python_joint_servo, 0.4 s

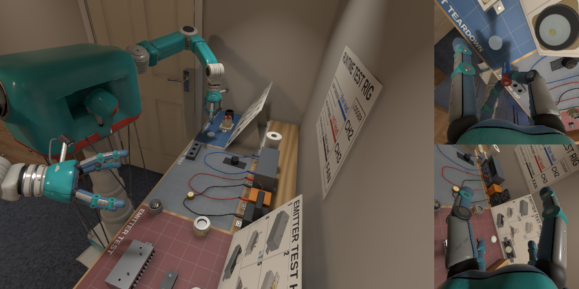R joints 25 76 -21 127 85 -30 80, 465 -223 311, 60 72 -34, 79 -60 11, 126, tips 0 -73 123, 72 0 123, 0 72 123, -72 0 123. L joints 61 99 -74 121 -85 71 60, 341 440 165, -1 -1 -100, 92 40 -1, 13, tips 0 13 123, 81 0 120, 0 -14 123, -77 0 121. Torso joints 534. Base. Camera 804 -424 664, -36 73 -58, 88 47 5
right.servo_j([0.441, 1.320, -0.368, 2.212, 1.492, -0.516, 1.392])
right.gripper.move(0.126)
right.move_thumb(0.000, -0.073, 0.123)
right.move_index(0.072, 0.000, 0.123)
right.move_middle(0.000, 0.072, 0.123)
right.move_ring(-0.072, 0.000, 0.123)
left.servo_j([1.066, 1.729, -1.293, 2.115, -1.492, 1.231, 1.041])
left.gripper.move(0.013)
left.move_thumb(0.000, 0.013, 0.123)
left.move_index(0.081, 0.000, 0.120)
left.move_middle(0.000, -0.014, 0.123)
left.move_ring(-0.077, 0.000, 0.121)
torso.move(0.534)
base.move(0.000, 0.000, 0.000)

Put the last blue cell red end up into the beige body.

left.servo_j([0.998, 1.831, -1.296, 1.866, -1.371, 1.204, 0.800])
left.gripper.move(0.000)
left.move_thumb(0.000, 0.002, 0.117)
left.move_index(0.084, 0.000, 0.118)
left.move_middle(0.000, 0.002, 0.114)
left.move_ring(-0.076, 0.000, 0.121)
